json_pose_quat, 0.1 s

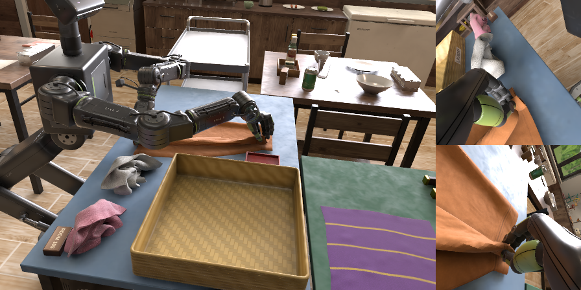R 681 -69 36, 35 -2 -94, 30 95 9, 1, tips 15 42 122, 22 58 126, 4 59 127, -12 51 122, -28 52 109. L 249 -114 36, 0 0 -100, 13 99 0, 0, tips 18 -48 120, 18 -61 126, 4 -54 124, -12 -50 122, -28 -53 110. Base. Camera 494 -1165 667, 3 85 -52, 100 0 5
{"right": {"position": [0.681, -0.069, 0.036], "rotation": [0.179, 0.157, 0.971, 0.018], "gripper": 0.001, "thumb": [0.015, 0.042, 0.122], "index": [0.022, 0.058, 0.126], "middle": [0.004, 0.059, 0.127], "ring": [-0.012, 0.051, 0.122], "little": [-0.028, 0.052, 0.109]}, "left": {"position": [0.249, -0.114, 0.036], "rotation": [0.000, -0.064, -0.998, -0.001], "gripper": 0.000, "thumb": [0.018, -0.048, 0.120], "index": [0.018, -0.061, 0.126], "middle": [0.004, -0.054, 0.124], "ring": [-0.012, -0.050, 0.122], "little": [-0.028, -0.053, 0.110]}, "base": [0.000, 0.000, 0.000]}

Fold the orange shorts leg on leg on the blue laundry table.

{"right": {"position": [0.681, -0.070, 0.035], "gripper": 0.000, "thumb": [0.017, 0.056, 0.117], "index": [0.021, 0.046, 0.122], "middle": [0.004, 0.051, 0.123]}, "left": {"position": [0.249, -0.114, 0.034], "thumb": [0.020, -0.074, 0.105], "index": [0.020, -0.036, 0.116], "middle": [0.005, -0.046, 0.120]}}
